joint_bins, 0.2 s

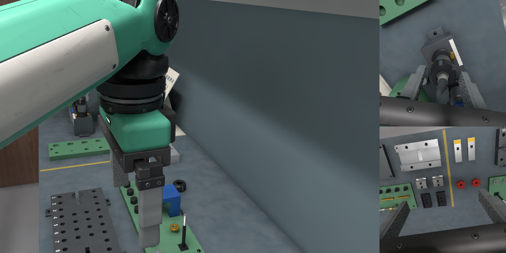R joints 127 76 -108 115 -75 103 -141, 461 -424 334, 0 0 -100, 0 100 0, 110. L joints 106 78 -114 90 -87 82 -116, 534 589 151, 0 0 -100, -80 59 0, 53. Torso joints 693. Base. Camera 371 -747 568, 41 83 -38, 91 -42 6

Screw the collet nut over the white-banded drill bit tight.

128 128 128 128 128 128 128 255 129 128 127 129 128 128 212 123 128 128 128 128
